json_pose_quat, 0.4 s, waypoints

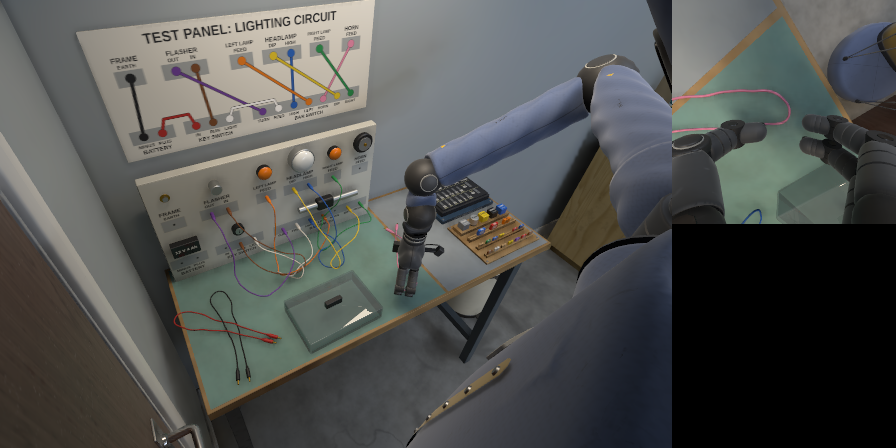R 532 -368 34, 0 0 -100, -66 75 0, 40, tips 0 -32 159, 15 30 160, -15 30 160. Base. Camera 110 247 912, 57 -47 -68, -62 -79 3
{"arm": {"position": [0.532, -0.368, 0.034], "rotation": [0.002, -0.353, 0.936, 0.001], "gripper": 0.040, "thumb": [0.000, -0.032, 0.159], "index": [0.015, 0.030, 0.160], "middle": [-0.015, 0.030, 0.160]}, "base": [0.000, 0.000, 0.000]}

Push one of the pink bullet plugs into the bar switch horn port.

{"arm": {"position": [0.532, -0.368, 0.044], "rotation": [0.000, -0.356, 0.935, 0.002], "index": [0.015, 0.029, 0.160]}}
